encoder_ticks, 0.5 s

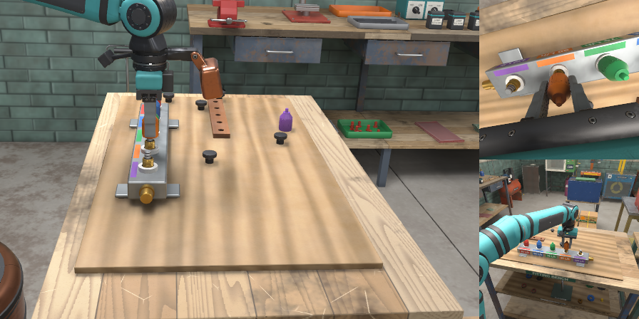R joints 18 4 95 0 81 -22, 672 -199 110, 0 0 -100, -6 100 0, 31. Camera 788 -1309 525, 5 92 -40, 100 -4 5
2253,2099,3125,2048,2965,1800,31

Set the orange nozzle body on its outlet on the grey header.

2253,2100,3141,2048,2948,1800,24
